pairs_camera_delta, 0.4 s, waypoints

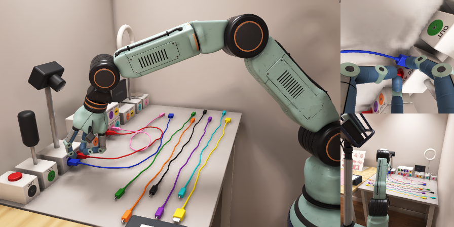R -247 109 835, -35 83 43, -89 -44 14, 20, tips 0 -9 133, 20 11 147, -19 11 146. Base. Camera 446, -2 -94 -35

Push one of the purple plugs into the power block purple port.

position x=+17 y=+2 z=-14 rotation rx=-0.1 ry=-6.9 rz=-2.0 grip=+38 thumb thumb_x=+0 thumb_y=-26 thumb_z=+3 index index_x=+13 index_y=+8 index_z=-8 middle middle_x=-13 middle_y=+8 middle_z=-7 | base forward=+0 left=+0 turn_left=+0.0
